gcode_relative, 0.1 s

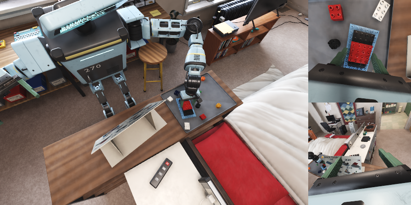R 387 -299 490, 86 39 -34, 42 -91 2, 110. L 488 396 54, 15 -5 -99, -29 -96 0, 72. Base. Camera 775 -24 896, -42 24 -87, 48 88 1

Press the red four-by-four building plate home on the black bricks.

T2 G91 G1 X0.0 Y0.2 Z2.6 A1.0 B2.9 C0.0 S71.6
